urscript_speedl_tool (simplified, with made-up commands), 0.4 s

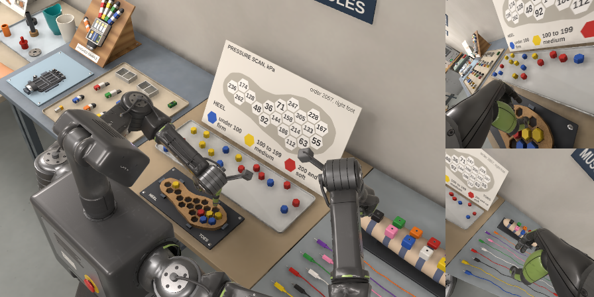R 229 1013 768, -15 98 -11, 70 18 69, 38, tips 15 21 124, 24 73 125, 6 73 125, -10 40 66, -21 39 59. L -81 1315 1089, -1 100 0, 20 0 -98, 20, tips 15 -23 125, 15 -72 126, 6 -44 74, -10 -40 66, -21 -39 59. Base. Camera 1373, -3 71 70, 100 4 0

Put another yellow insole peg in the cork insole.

right: speedl(in_tool([0.001, 0.001, 0.000, 0.00, 0.00, 0.00]), a=5)
right: rq_move(155)
right: set_thumb([0.000, 0.000, 0.000])
right: set_index([0.000, 0.000, 0.000])
right: set_middle([0.000, 0.000, 0.000])
right: set_ring([0.000, 0.000, 0.000])
right: set_little([0.000, 0.000, 0.000])
left: speedl(in_tool([-0.004, -0.228, 0.002, -0.01, 0.00, 0.27]), a=5)
left: rq_move(203)
left: set_thumb([0.000, 0.000, 0.000])
left: set_index([0.000, 0.000, 0.000])
left: set_middle([0.000, 0.000, 0.000])
left: set_ring([0.000, 0.000, 0.000])
left: set_little([0.000, 0.000, 0.000])
set_base([0.000, 0.000, 0.000])
